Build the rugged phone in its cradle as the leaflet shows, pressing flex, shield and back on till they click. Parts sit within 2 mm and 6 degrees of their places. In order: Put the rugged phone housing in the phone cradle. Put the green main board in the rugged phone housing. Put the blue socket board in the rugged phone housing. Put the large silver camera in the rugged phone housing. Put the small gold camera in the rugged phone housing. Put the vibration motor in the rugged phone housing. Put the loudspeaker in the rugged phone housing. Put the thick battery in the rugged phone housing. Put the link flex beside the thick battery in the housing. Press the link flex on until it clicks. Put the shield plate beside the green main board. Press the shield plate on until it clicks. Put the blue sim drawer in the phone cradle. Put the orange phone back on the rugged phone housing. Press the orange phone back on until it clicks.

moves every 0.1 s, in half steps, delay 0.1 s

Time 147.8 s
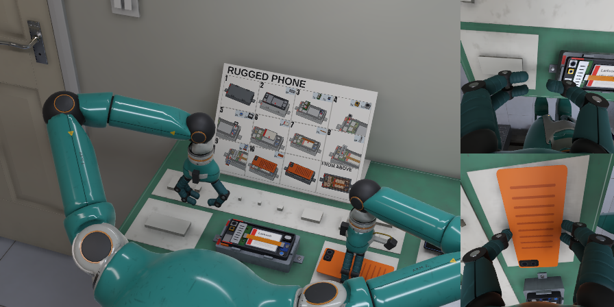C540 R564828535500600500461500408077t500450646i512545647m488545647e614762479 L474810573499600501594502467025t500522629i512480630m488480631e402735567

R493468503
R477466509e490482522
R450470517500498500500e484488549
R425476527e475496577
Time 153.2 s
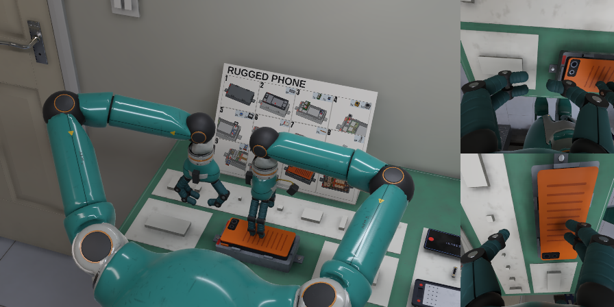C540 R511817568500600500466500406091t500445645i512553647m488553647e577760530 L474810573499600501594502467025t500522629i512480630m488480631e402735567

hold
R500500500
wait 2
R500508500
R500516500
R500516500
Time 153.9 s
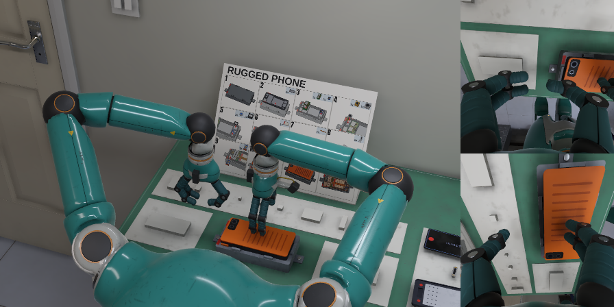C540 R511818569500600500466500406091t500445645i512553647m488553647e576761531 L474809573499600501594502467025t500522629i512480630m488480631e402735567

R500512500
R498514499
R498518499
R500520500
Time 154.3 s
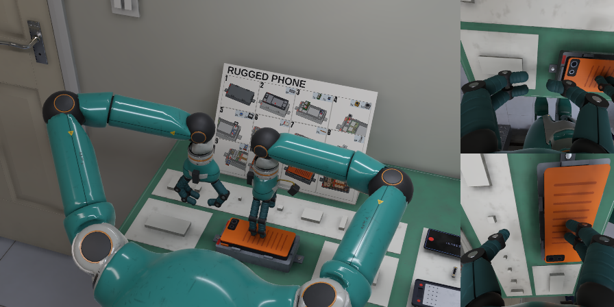C540 R511819569499600499466499406091t500445645i512553647m488553647e577762531 L474809573499600501594502467025t500522629i512480630m488480631e402735567

R500524500
R499528497
R499530497
Ri500500501
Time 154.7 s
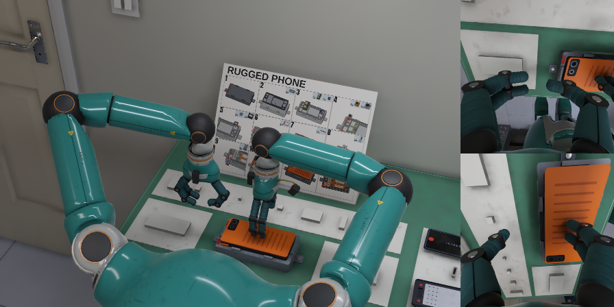C540 R511820569498600498466497406091t500445645i512554646m488553646e576763531 L474809572499600501594502467025t500522629i512480630m488480631e402735567

hold
Rm500500501
R498524499
R498512499e501494498
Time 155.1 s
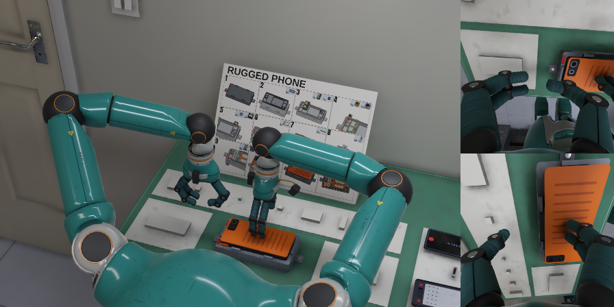C540 R511820569498600496466496406091t500445645i512554646m488553646e576763531 L474810572499600501594502467025t500522629i512480630m488480631e402735567

R498496499e498482499
R498480499
R498470499
R500476500
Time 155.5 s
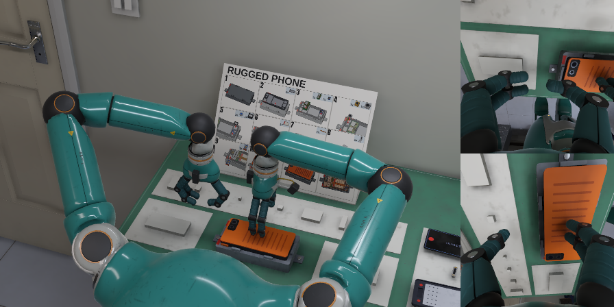C540 R511818569499600499466499406091t500445645i512554647m488554647e576761531 L474810573499600501594502467025t500522629i512480630m488480631e402735567

hold
hold
hold
hold
R506482499 L497480501
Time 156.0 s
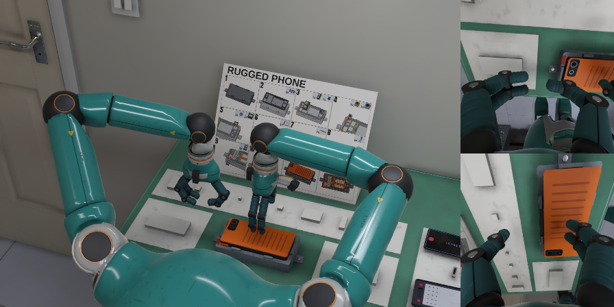C540 R511816569500600500466500406091t500445645i512554647m488554647e576759530 L474809573499600501594502467025t500522629i512480630m488480631e402735567

R512464496 L493458503
R535462487 L477444509
R558470478 L460446514e457510486
R585474470 L456454516e456514488
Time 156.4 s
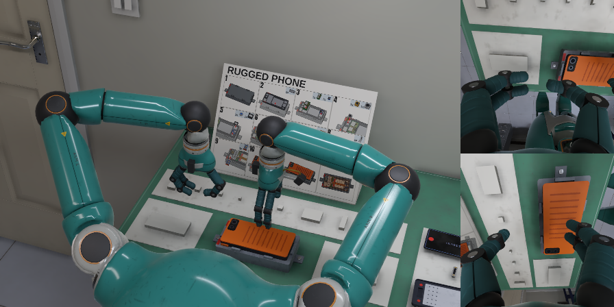C540 R516809567500600500466500406091t500445645i512554647m488554647e579757528 L470800574499600501594501467025t500522629i512480630m488480631e399734565

R600478465 L465468513
R606478462 L481482507
R605482461e566492421
R595482464
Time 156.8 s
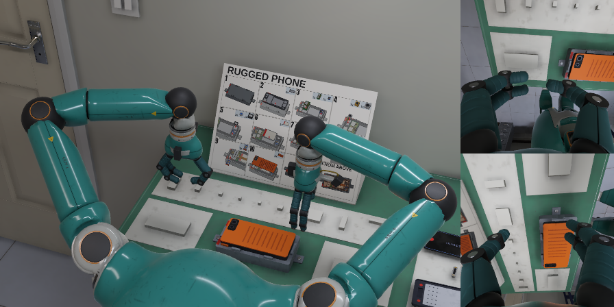C540 R538804560499600500466500406091t500445645i512554647m488554647e594756514 L464794576499600501594501467025t500522629i512480630m488480631e391736563

R582482470 L500500500
R563486477
R547492483
R524496492
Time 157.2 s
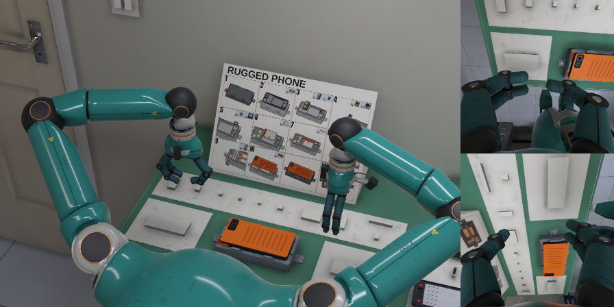C540 R554801554500600500466500406091t500445645i512554647m488554647e604755500 L464794576499600501594502467025t500522629i512480630m488480631e391736563

hold
hold
R500500500500498500500
hold
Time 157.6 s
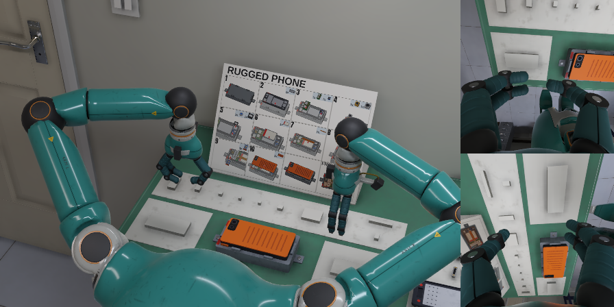C540 R556800553500600500466500406091t500445645i512554647m488554647e606755497 L464794576499600501594502467025t500522629i512480630m488480631e391736563

hold
hold
hold
hold
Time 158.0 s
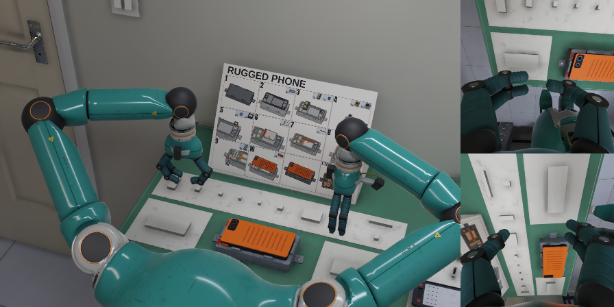C540 R556800553500600500466500406091t500445645i512554647m488554647e606755497 L464794576499600501594502467025t500522629i512480630m488480631e391736563

hold
hold
hold
hold
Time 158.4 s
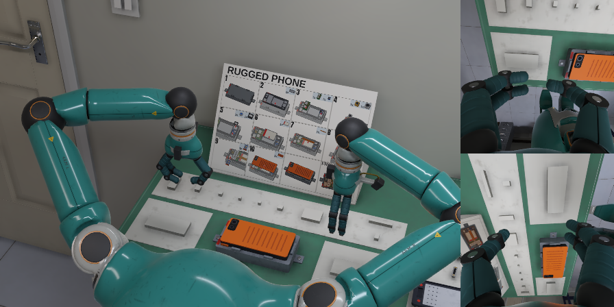C540 R556800553500600500466500406091t500445645i512554647m488554647e606755497 L464794576499600501594502467025t500522629i512480630m488480631e391736563

done
